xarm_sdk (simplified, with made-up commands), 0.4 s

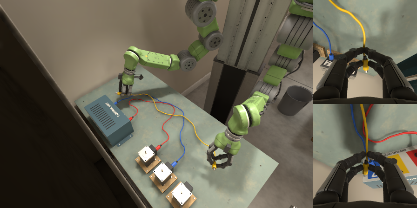R 432 -471 91, 34 -22 -91, 56 83 0, 0, tips 19 -4 147, 18 12 148, -18 14 145, -18 -11 145. L 505 148 92, 38 -9 -92, -16 98 -16, 0, tips 19 3 147, 18 -9 147, -18 -10 145, -18 14 145. Base. Camera 844 163 814, -48 -44 -76, -60 79 -8
right.set_servo_cartesian([431.5, -471.0, 90.9, 179.9, 23.8, 146.1])
right.set_gripper_position(0)
right.move_thumb(18.8, -3.7, 147.0)
right.move_index(18.4, 12.2, 148.0)
right.move_middle(-18.4, 13.9, 145.4)
right.move_ring(-18.4, -10.7, 145.1)
left.set_servo_cartesian([504.7, 147.6, 92.2, -170.5, 20.6, -167.4])
left.set_gripper_position(0)
left.move_thumb(18.8, 3.0, 147.2)
left.move_index(18.4, -8.6, 147.2)
left.move_middle(-18.4, -10.3, 145.4)
left.move_ring(-18.4, 14.3, 145.2)
base.move(0.0, 0.0, 0.0)

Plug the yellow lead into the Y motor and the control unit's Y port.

right.set_servo_cartesian([441.5, -419.9, 72.2, 181.3, 13.7, 160.1])
right.move_thumb(18.6, 32.9, 119.0)
right.move_index(18.4, -38.3, 105.8)
right.move_middle(-18.4, -32.7, 110.7)
right.move_ring(-18.4, 33.2, 111.1)
left.set_servo_cartesian([540.6, 134.9, 72.7, -176.8, 13.7, -183.3])
left.set_gripper_position(3)
left.move_thumb(18.3, -34.2, 118.3)
left.move_index(18.4, 39.3, 106.2)
left.move_middle(-18.4, 35.2, 109.7)
left.move_ring(-18.4, -31.3, 111.9)
